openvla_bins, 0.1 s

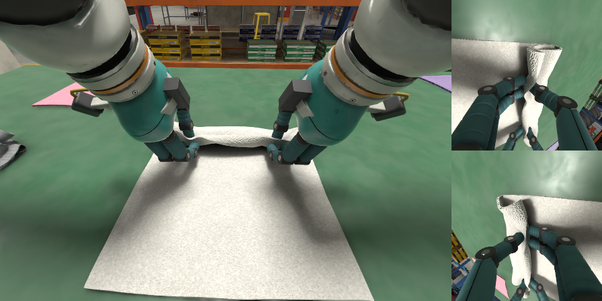R 88 -15 288, -14 32 94, -1 94 -33, 5, tips 0 -12 146, 12 9 147, -12 10 146. L -64 -18 290, 16 33 93, 3 -95 32, 2, tips 0 10 145, 12 -8 146, -12 -9 146. Base. Head 0 43. Camera 1038, 0 -73 -68

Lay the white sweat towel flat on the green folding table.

128 129 127 118 128 127 68 128 126 128 128 130 128 128 130 128 128 129 126 118 127 130 69 128 130 128 128 125 128 128 126 128 128 128 128 128 128
